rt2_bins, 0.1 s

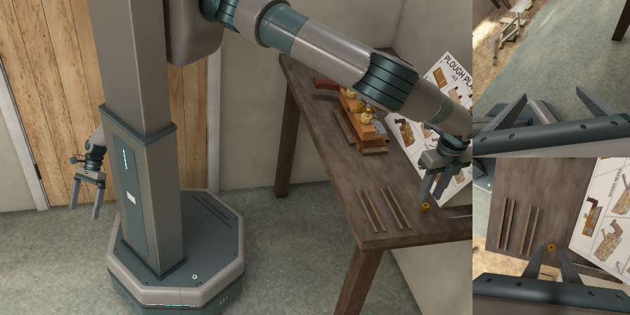R 310 -766 868, 1 0 -100, 88 -47 0, 37. L -256 251 392, -56 -31 -77, -17 95 -26, 128. Base. Camera -753 -1030 1845, 53 51 -67, 71 -70 3

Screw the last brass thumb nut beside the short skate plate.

0 128 128 126 128 129 125 181 128 128 128 128 128 128 0 128 128 128
